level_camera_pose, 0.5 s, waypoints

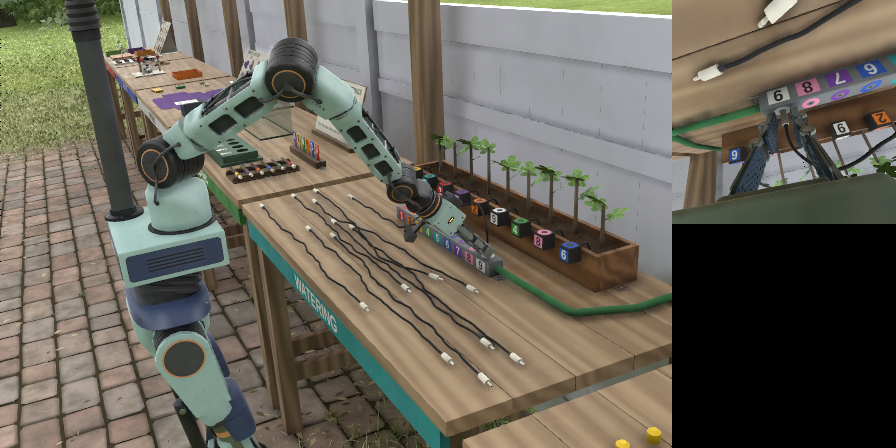R 278 668 1503, 65 71 28, -38 -2 93, 24. Base. Camera 1595, -3 36 93, 100 9 0
R570667626565571528462498593024 B500500500

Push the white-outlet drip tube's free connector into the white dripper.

R555653625558577526472488595024
